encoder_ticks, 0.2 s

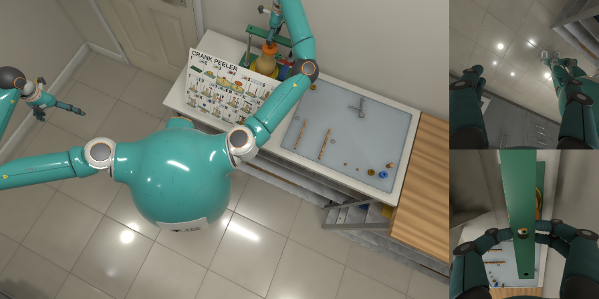R joints 98 74 -66 65 -83 107 -136, 527 -428 260, -1 0 -100, 87 -50 0, 28, tips 0 -24 129, 12 21 130, -12 21 130. L joints 105 127 -70 127 -60 104 -63, 232 430 277, 0 0 -100, 0 -100 0, 126, tips 0 75 145, 12 -74 147, -12 -74 147. Torso joints 477. Base. Camera -232 -150 1131, 30 -3 -95, -9 -100 0
3158,2893,1295,2790,1101,3262,505,28,0,-24,129,12,21,130,-12,21,130,3238,3496,1249,3495,1368,3226,1331,126,0,75,145,12,-74,147,-12,-74,147,477,0,0,2048

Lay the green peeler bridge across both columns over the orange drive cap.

3154,2898,1297,2798,1103,3256,511,13,0,-11,123,12,10,125,-12,10,126,3238,3496,1249,3495,1368,3226,1331,126,0,75,145,12,-74,147,-12,-74,147,477,0,0,2048
